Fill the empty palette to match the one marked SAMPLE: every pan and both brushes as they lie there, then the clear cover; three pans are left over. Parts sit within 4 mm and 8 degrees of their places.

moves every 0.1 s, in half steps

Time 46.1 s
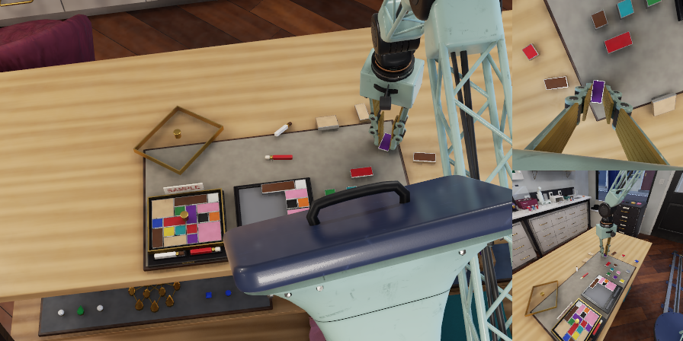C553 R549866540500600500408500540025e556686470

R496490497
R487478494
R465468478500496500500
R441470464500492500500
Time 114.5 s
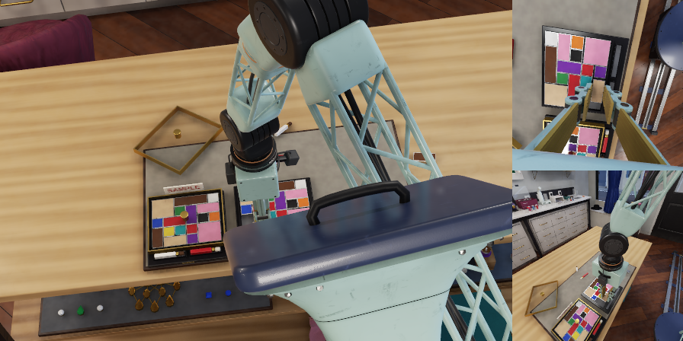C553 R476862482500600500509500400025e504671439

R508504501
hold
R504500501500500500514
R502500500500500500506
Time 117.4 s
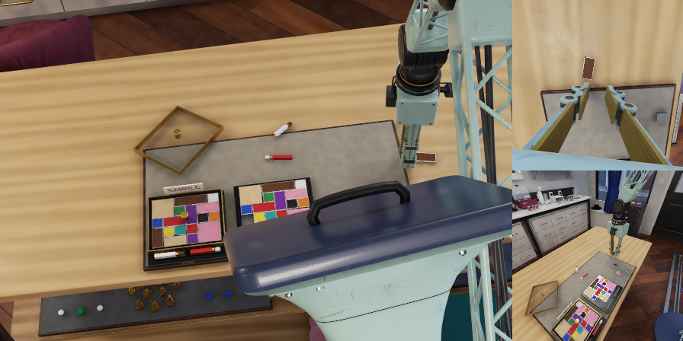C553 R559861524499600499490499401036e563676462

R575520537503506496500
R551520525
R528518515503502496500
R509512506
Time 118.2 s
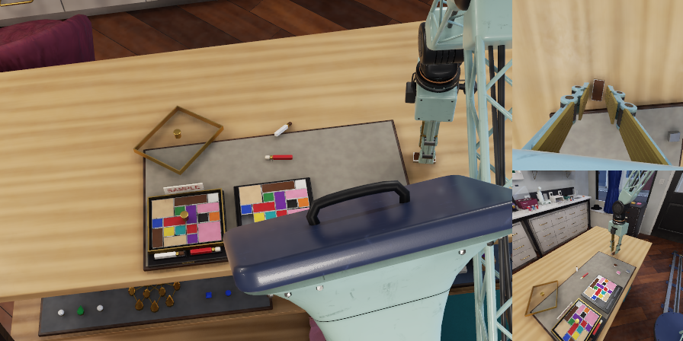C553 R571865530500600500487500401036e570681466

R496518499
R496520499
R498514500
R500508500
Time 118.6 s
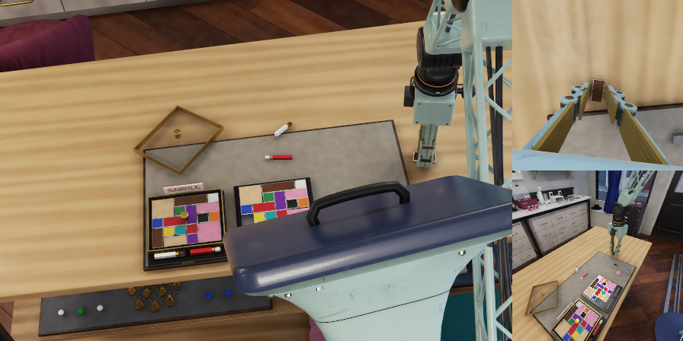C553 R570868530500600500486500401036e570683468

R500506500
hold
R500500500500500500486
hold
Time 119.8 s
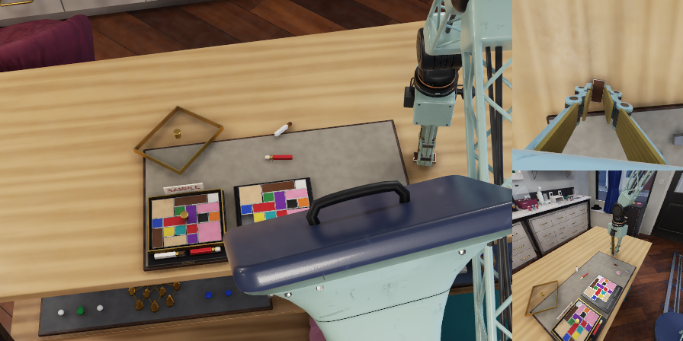C553 R570869530500600500486500401025e570684468

R487476494
R462466484500490500500
R438468473500480500500
R415470463500464500500
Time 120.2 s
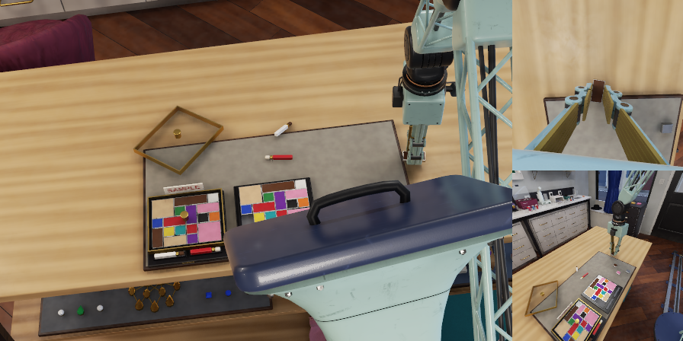C553 R561863526500600501495501400025e565678464

R402476457498454500500
R398480456498448500500
R396486454498446502500
R396486456497446504500
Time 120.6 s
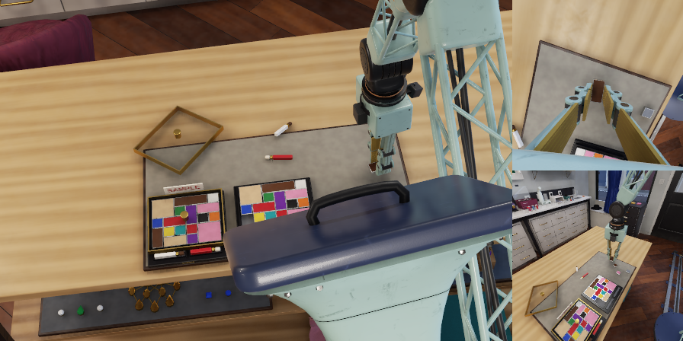C553 R540859517501600501532501405025e551673458

R396488456497448504500
R396492456498448502500
R398494454498446502500
R396494454497446504500
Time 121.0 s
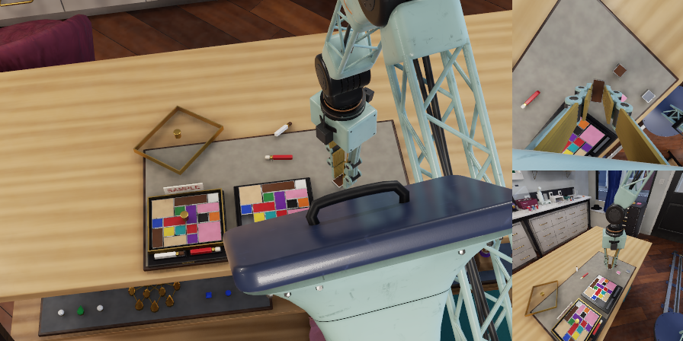C553 R519857507502600501565500424025e536670452

R396494456497446504500
R396496456497448504500
R396498456498448502500
R396500454497448504500
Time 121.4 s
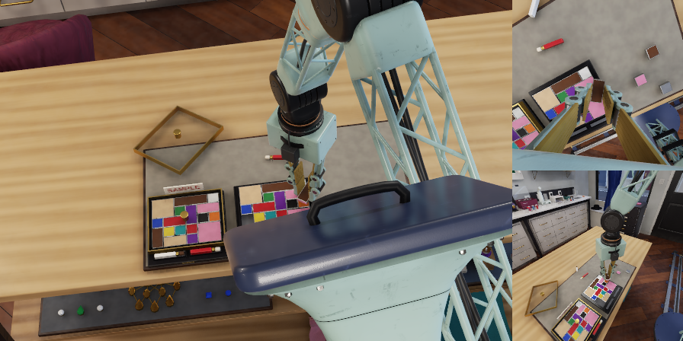C553 R497856498502600501589499454025e522669446

R396502454497446504500
R396504456497446504500
R398506456497448504500
R407510462500452502500
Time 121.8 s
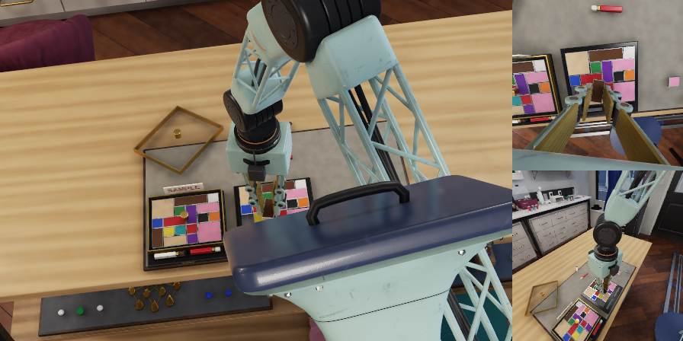C553 R477857489502600500599498490025e508670440

R422512467499456504500
R447514477499470504500
R472514487497484504500
R488510496497494504500
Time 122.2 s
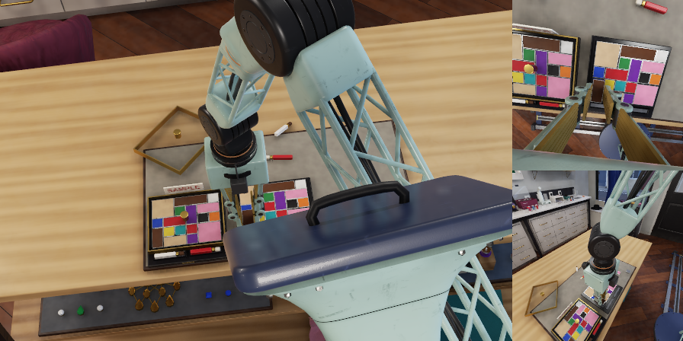C553 R467860485501600500600499509025e500672437

hold
hold
hold
R500504500
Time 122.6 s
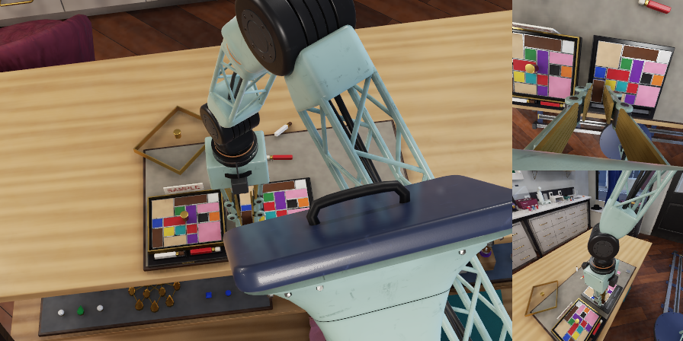C553 R467860485500600500600500509025e500673437

R498510500
R498512500
R498510500
R500506500502500500500
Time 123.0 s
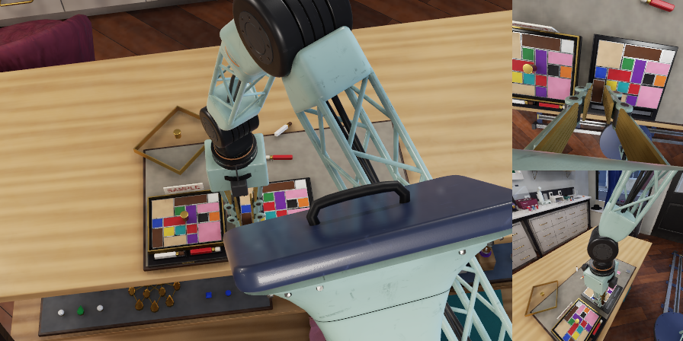C553 R466862485500600500600500509025e499674438

R502504500
hold
R502500500500500500514
R500500500500500500506
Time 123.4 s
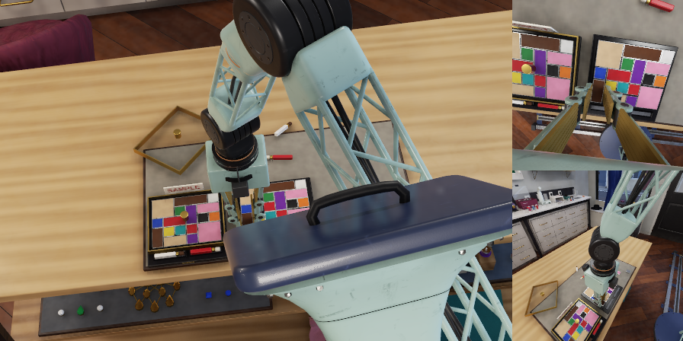C553 R467862485500600500600500509025e499674438

hold
hold
hold
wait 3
R501488506
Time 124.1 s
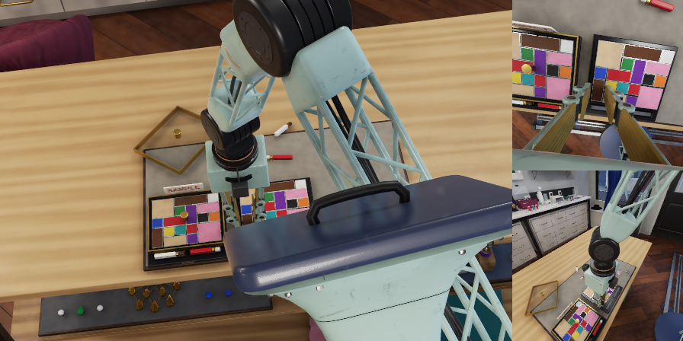C553 R466862485500600500600500509031e499674438

R503478517498502500500
R511470542496506499500
R519472570492510499489
R525478593488518498500
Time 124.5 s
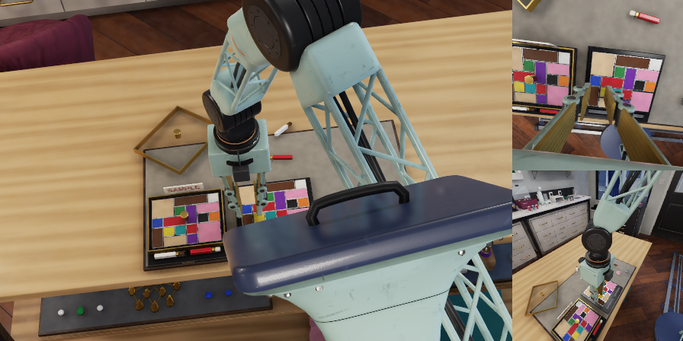C553 R468857493500600498600500506031e503673441

R527484604484526497500
R528492610483530495500
R530496612485528495500
R530500611485528495500
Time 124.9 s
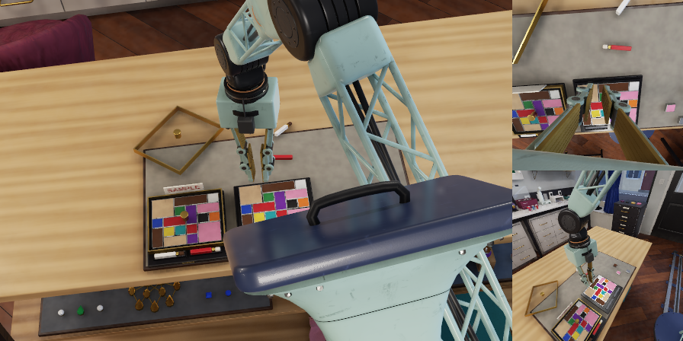C553 R474854514502599485599496487020e510685455

R530504611487530494500
R530510611487530492500
R528512608485528491500
R529518602487526492500
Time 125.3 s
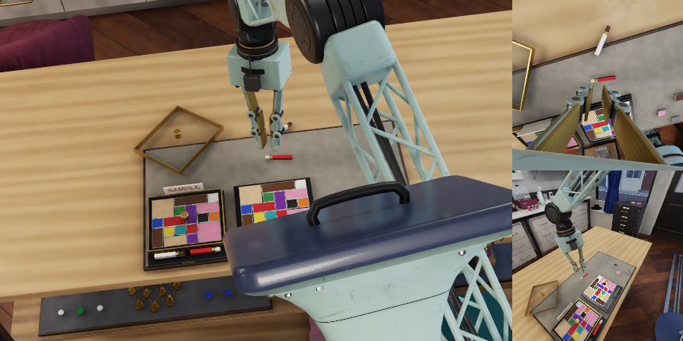C553 R480855537503596473594488468020e515705471

R527520596487524492500
R525524583489522490500
R520532574489522490500
R515536555491518492500
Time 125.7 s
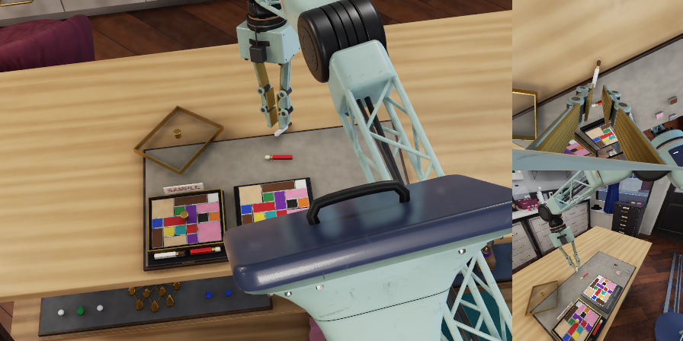C553 R485858553504593464587480456020e518731484

R511534532495512495500
R504526511
R502514502
hold
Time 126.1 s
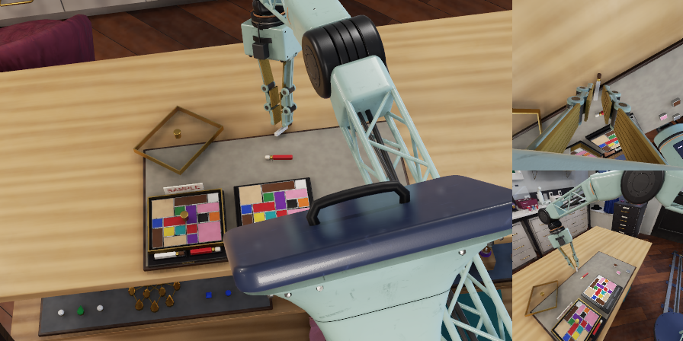C553 R487863559504592460583475451020e519744488

R500502500
hold
hold
R498508498500504498500
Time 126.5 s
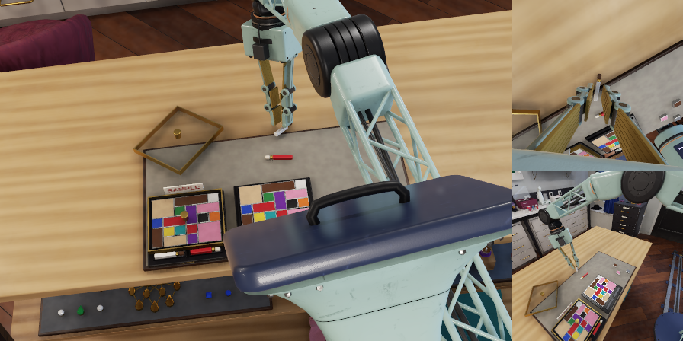C553 R487864559504592461583475450020e519743488

R497514493500506498500
R497518493500504498500
R499514496
R500508498
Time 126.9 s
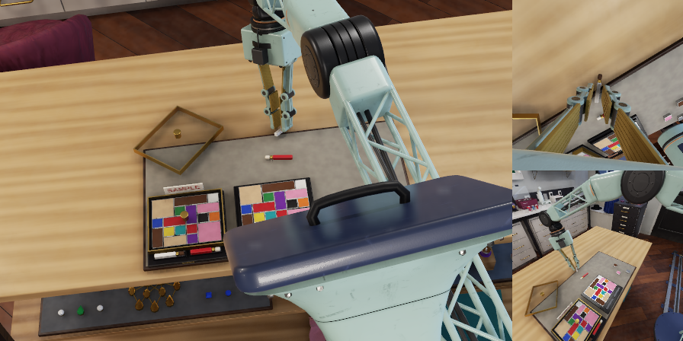C553 R486866558504592461582474448020e518743488

R500504498
R500500498
hold
hold
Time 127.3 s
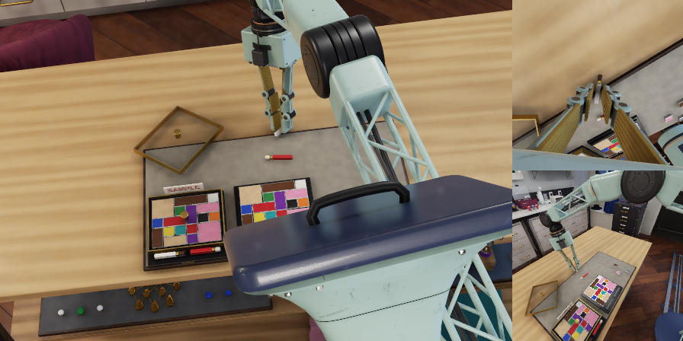C553 R486867557504592461582474448020e518743487

R500500500500500500488
hold
hold
hold
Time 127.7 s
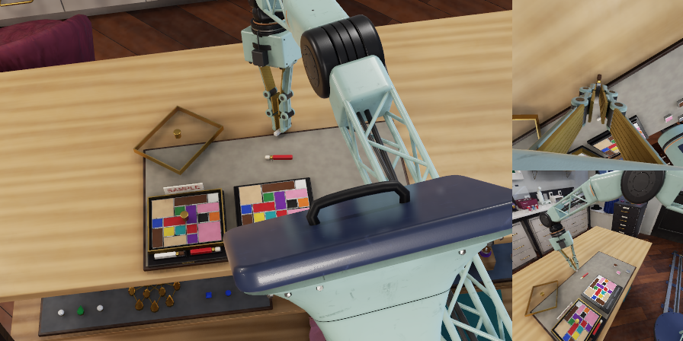C553 R486867557504592461582474448009e518743487

hold
hold
R500488498500500500497
R497478491500502500500
R493468466502506498500
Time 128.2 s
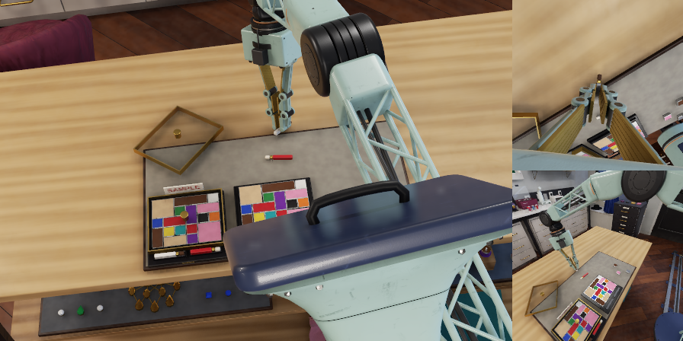C553 R486865556504592461581474448009e518741487

R488470437507512495500
R486472416511518494500
R485478410513522492500
R485482406514528490500
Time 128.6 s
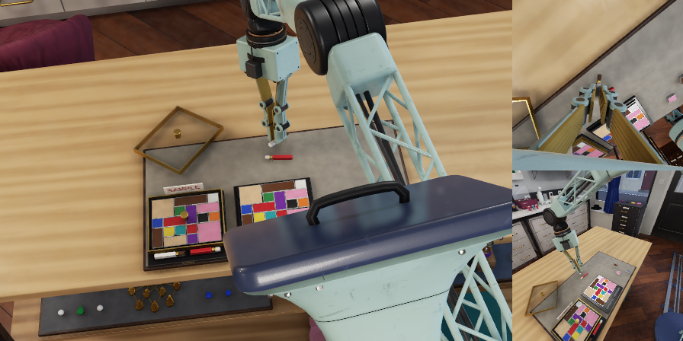C553 R484860541503594467574475437009e516716477

R484484400516530490500
R483486398515530492500
R483488396513530494500
R481490395513532494500
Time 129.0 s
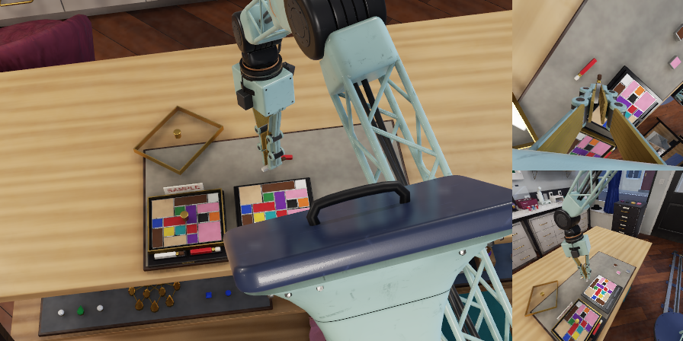C553 R481858523502597476559480422009e513693463

R481492395513532494500
R481496395513530494500
R483498396511530496500
R483500394511532498500
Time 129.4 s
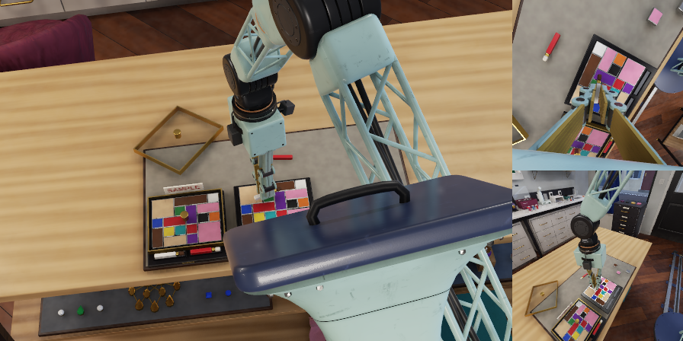C553 R477857499501599488536489407009e509678448

R483502394512532498500
R484508404512530498500
R485510418510528500500
R490514441506520501500
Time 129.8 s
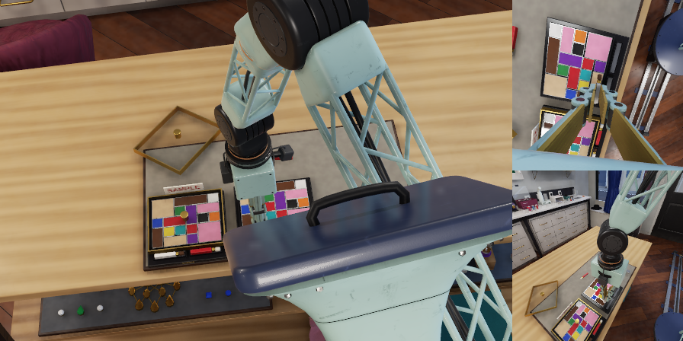C553 R473859479500600499515499401009e503669436

R494514464502512500500
R498512486
hold
hold
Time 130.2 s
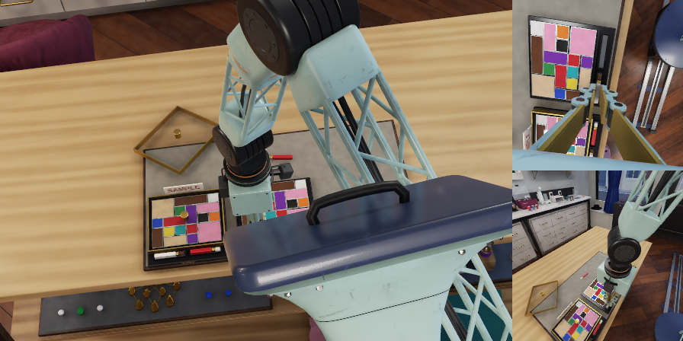C553 R473861474500600501509501400009e501669434

R500500500
hold
R498504500
R498508500
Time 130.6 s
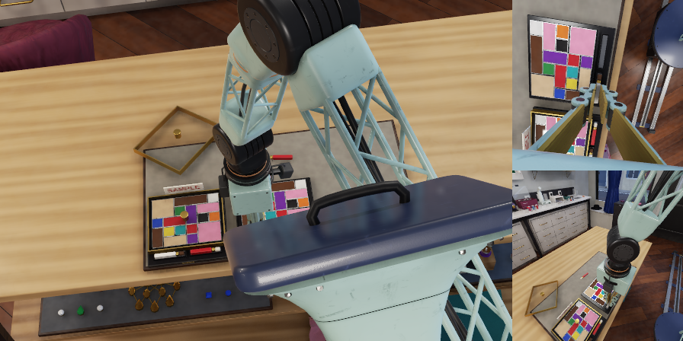C553 R473861474500600500509500400009e501669434

R498512500
R500510500
R500508500
R500506500
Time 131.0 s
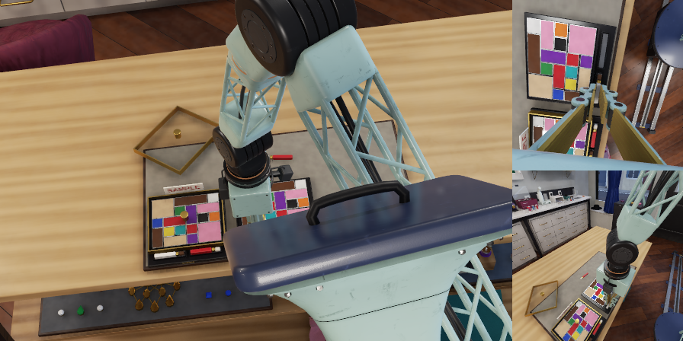C553 R473863474500600500509500400009e500671435

hold
R500502498500500500505
hold
hold
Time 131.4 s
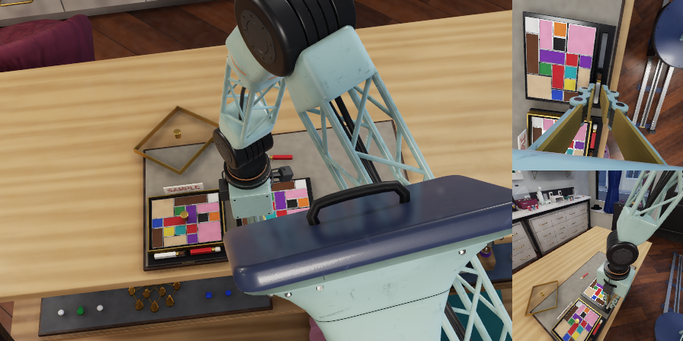C553 R473864474500600500509500400014e500671436

hold
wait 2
R500488502
R502476511500500500506
R508468536500502500500
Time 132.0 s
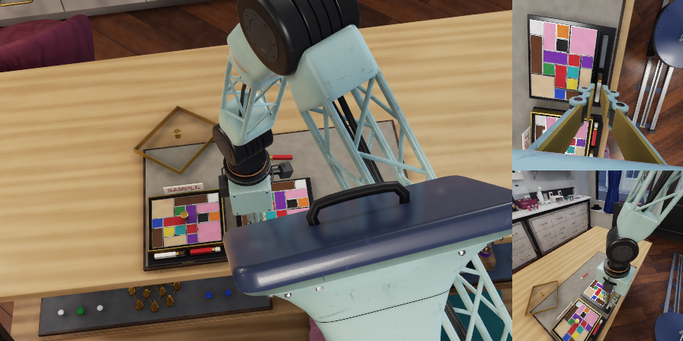C553 R473862474500600500510500400014e501669435

R514472563500504500500
R520480586500504500500
R522486597500506500500
R523492603500506500500
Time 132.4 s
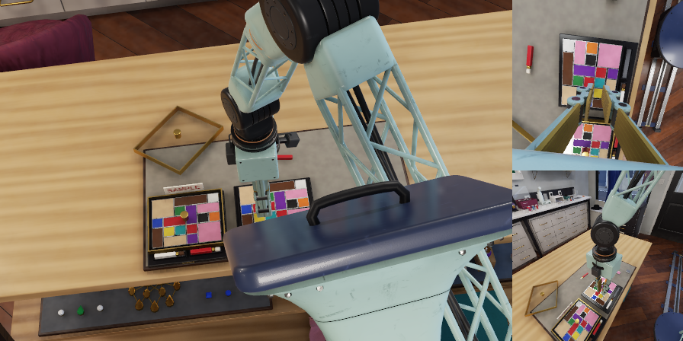C553 R477857493500600499506499400020e507670440

R523496603502506500500
R523500603502506498500
R523504603504508499500
R521508603504508499500
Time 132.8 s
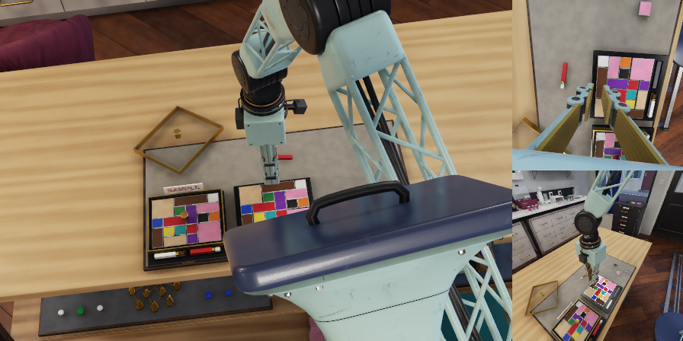C553 R481856514500600498501498400020e513677450

R524514599504506501500
R520520588504506501500
R518524574
R510524546504504499500
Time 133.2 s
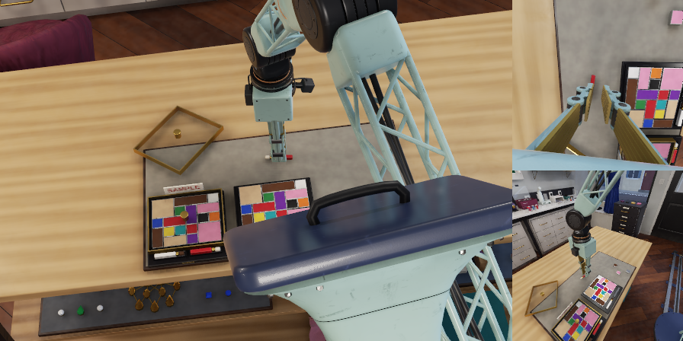C553 R485860531500600498497498400020e517687460

R506522525
R501514508
hold
R498500500504500501500
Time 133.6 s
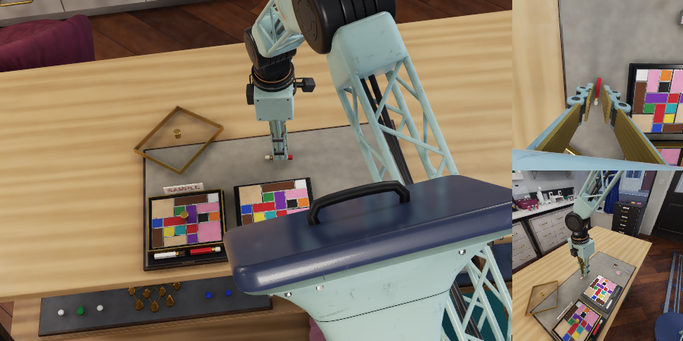C553 R486863533500600499496499400020e517690462

hold
R500500498
R500500498
R498506498500502500500
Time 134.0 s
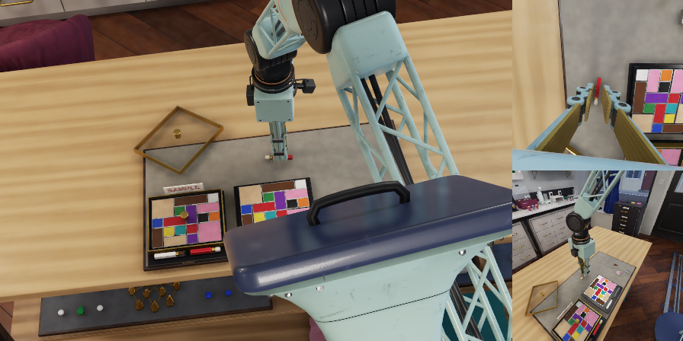C553 R486863533500600500496500400020e517689461

R498514500
R498518500500502500500
R500514500
R500510500
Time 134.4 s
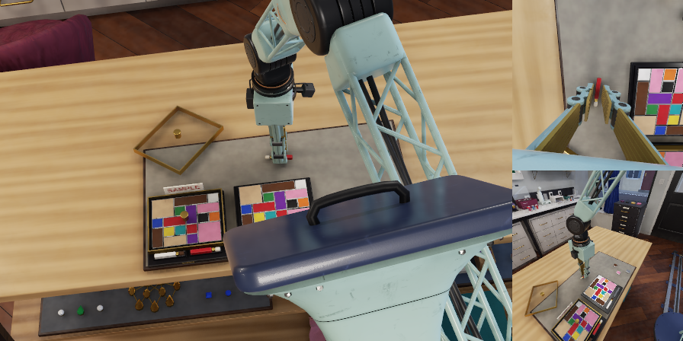C553 R485866533500600500495500400020e516691462

hold
hold
R500500500500500500488
hold
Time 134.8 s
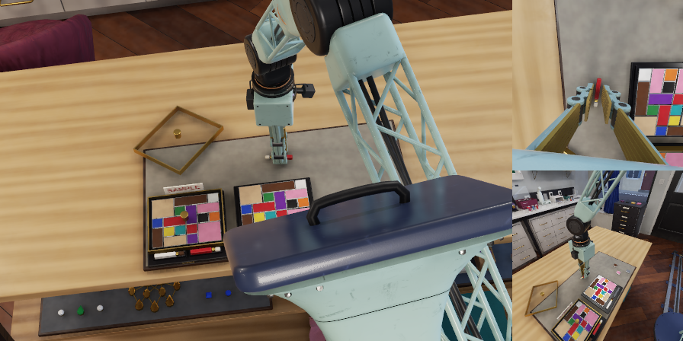C553 R485866533500600500495500400017e516691463

hold
hold
hold
hold
R500494500500500500497
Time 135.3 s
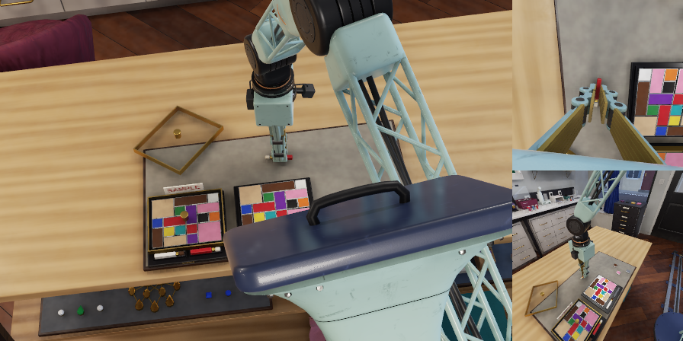C553 R485866533500600500495500400009e516691463

R500488498500502500500
R501478492500512500500
R501474482500526500500
R503472472500544500500
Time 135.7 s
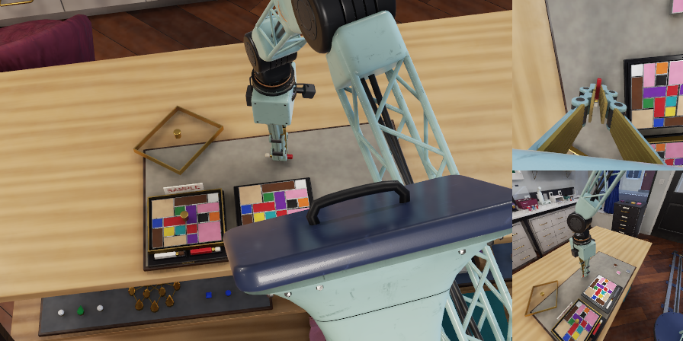C553 R485862531500600500486500401009e516688461

R504476464500558500500
R507482459498566500500
R506484454498568500500
R506488454498566500500
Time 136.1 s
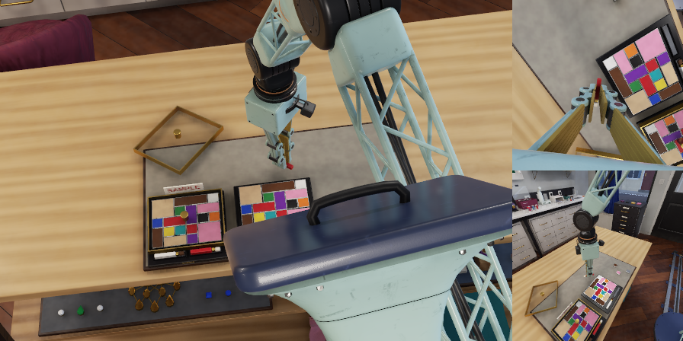C553 R487858522500600501440501420009e517681455

R506490454498566500500
R506492454498566500500
R506494454498566500500
R506494454496566499500
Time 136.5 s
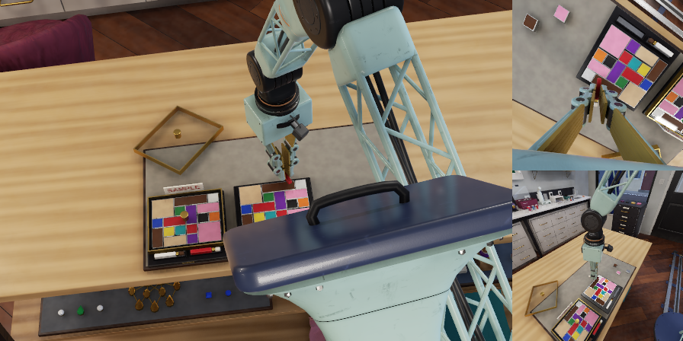C553 R488856512500600501410500457009e517676450

R506494454496566499500
R506496454498566500500
R506496454498566500500
R508498455498568500500
